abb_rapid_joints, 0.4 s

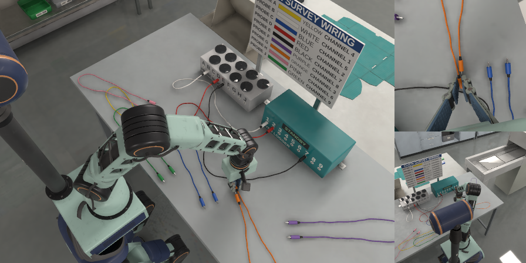R joints 58 27 34 118 -23 41 -86, 395 -209 20, 0 0 -100, -97 25 0, 10. Torso joints 319. Base. Camera -9 -526 1134, 33 43 -84, 78 -63 -2
MoveAbsJ [58.4,27.0,34.0,117.9,-22.6,41.3,-85.7], vmax, fine, tool0;
g_MoveTo 10.3;
Set_torso [318.9];
Set_base [0.0,0.0,0.0];

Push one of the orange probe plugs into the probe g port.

MoveAbsJ [57.6,22.1,36.1,115.9,-17.7,47.2,-82.9], vmax, fine, tool0;
g_MoveTo 0.0;
Set_base [0.1,0.0,0.0];
